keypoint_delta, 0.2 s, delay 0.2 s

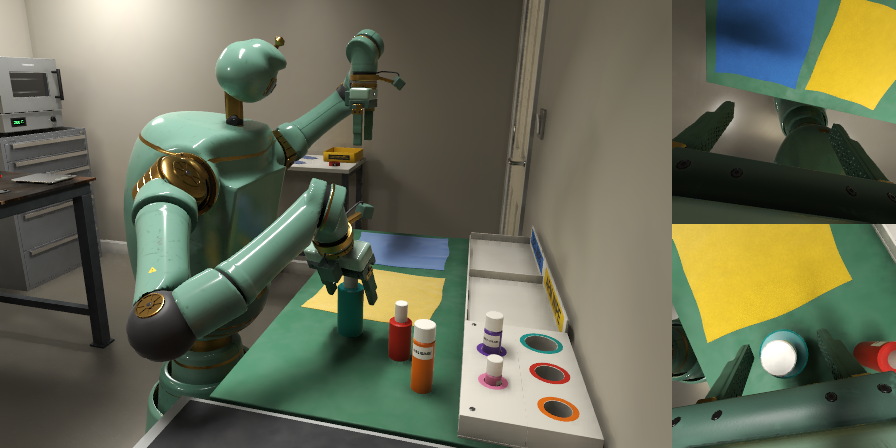R 31 376 840, 24 88 41, 86 0 -51, 75. L 69 141 1253, 0 100 0, -27 0 -96, 110. Base. Camera 1316, 0 28 96, 100 -1 0

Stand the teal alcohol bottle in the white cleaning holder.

R501512501500500501500499500 L500500500 B500500500
